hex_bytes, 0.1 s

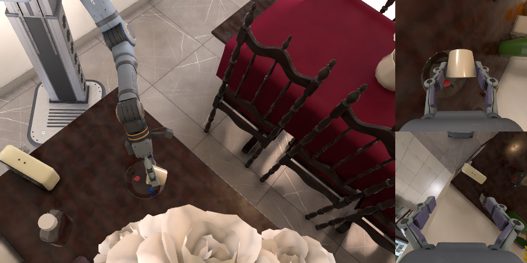R -472 643 327, 0 100 0, 100 0 6, 106. L -1 978 315, 34 76 -56, 9 -62 -78, 61. Camera 1051, 13 89 44, 99 -14 0

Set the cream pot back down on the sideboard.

80080080080080080000181181C7E086073479A83E
